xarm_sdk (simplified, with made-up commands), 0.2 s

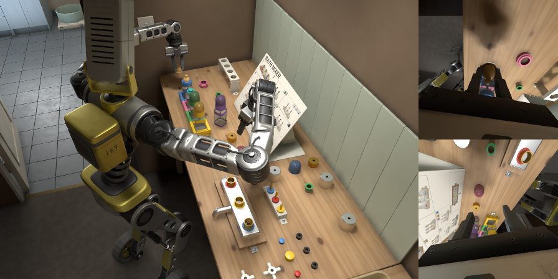R 366 -303 222, 1 30 -95, -100 2 0, 64. L 577 291 132, -11 -17 -98, 84 -55 0, 27. Base. Camera -417 -860 1076, 52 50 -69, 67 -74 -3
right.set_servo_cartesian([366.3, -303.3, 221.8, -180.0, 17.5, -91.3])
right.set_gripper_position(491)
left.set_servo_cartesian([577.0, 291.2, 131.5, 179.8, 11.5, 56.6])
left.set_gripper_position(212)
base.move(0.0, 0.0, 0.0)

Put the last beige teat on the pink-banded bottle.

right.set_servo_cartesian([393.9, -363.1, 204.6, -180.0, 21.1, -94.8])
left.set_servo_cartesian([561.9, 260.6, 182.5, 179.8, 11.5, 50.1])
left.set_gripper_position(195)
